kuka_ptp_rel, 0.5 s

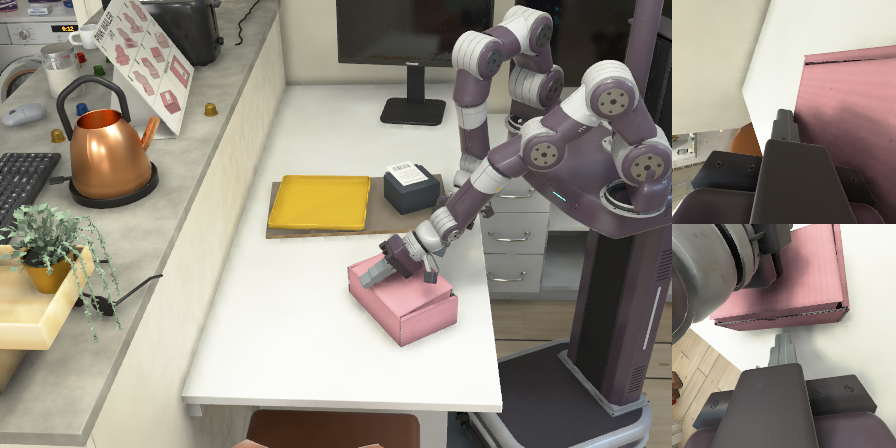R joints -20 23 59 110 -6 -52 15, 369 -43 97, 58 30 -76, 26 -95 -17, 0. L joints -28 32 93 22 37 -25 -104, 564 -15 92, 82 -16 -55, -57 -7 -82, 0. Torso joints 716. Base. Camera 1055 1250 1164, -27 -79 -56, -93 35 -5

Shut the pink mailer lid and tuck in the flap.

R: PTP_REL {A1 7.23, A2 -1.13, A3 -1.85, A4 2.10, A5 -5.62, A6 4.96, A7 -1.22}
L: PTP_REL {A1 -1.17, A2 3.14, A3 0.29, A4 -0.24, A5 -3.70, A6 -9.42, A7 2.88}
